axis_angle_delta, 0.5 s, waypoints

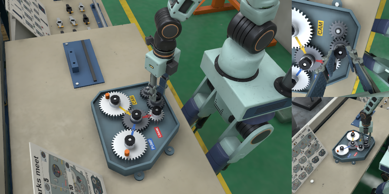R 298 -32 101, 0 -1 -100, -91 -42 0, 31. Base. Camera 605 551 828, -27 -60 -75, -94 34 7

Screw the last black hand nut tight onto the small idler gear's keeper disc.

rotation: 0.28 -0.96 0.05 0.1; gripper: 4.6
